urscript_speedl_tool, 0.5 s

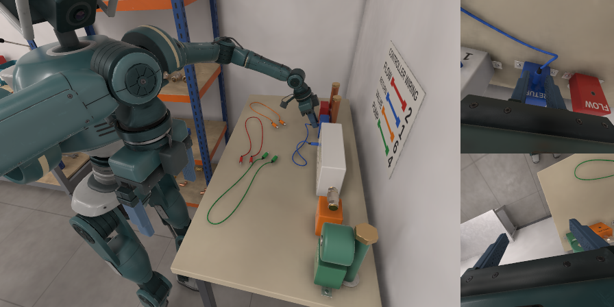R -123 310 282, 0 100 0, 42 0 91, 110. L 306 602 926, 41 90 -12, 26 1 97, 28. Base. Camera 663, -5 62 78, 100 8 0

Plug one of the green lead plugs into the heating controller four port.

speedl(in_tool([0.000, 0.000, 0.000, 0.00, 0.00, 0.00]), a=5) # right
rq_move(0) # right
speedl(in_tool([0.020, -0.039, -0.056, -0.05, 0.00, -0.11]), a=5) # left
rq_move(189) # left
set_base([0.000, 0.000, 0.000])
